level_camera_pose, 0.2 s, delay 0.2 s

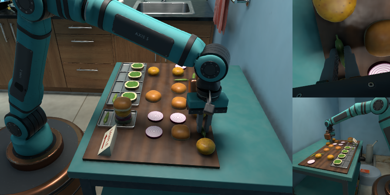R 171 493 574, 0 100 0, -100 0 -4, 12. Base. Camera 518, -1 55 84, 100 1 0
R543623393500600500400500496012 B500500500

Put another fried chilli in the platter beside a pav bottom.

R537614400500600500400500498010
